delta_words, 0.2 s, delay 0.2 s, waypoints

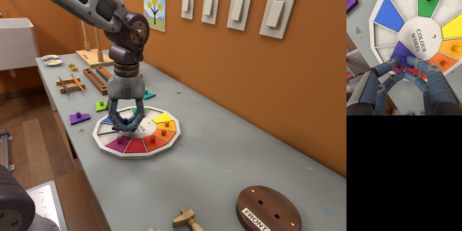R -118 334 483, -8 100 -1, 97 8 25, 9, tips 18 -13 146, 18 12 146, -18 6 144, -18 -6 144. Camera 1201, 2 53 85, 100 -4 0

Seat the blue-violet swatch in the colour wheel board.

R left 60 down 16 away 32 tipaway 2 ccw 20 tipleft 3 close 9t500513494i500481491m500488494r500512494
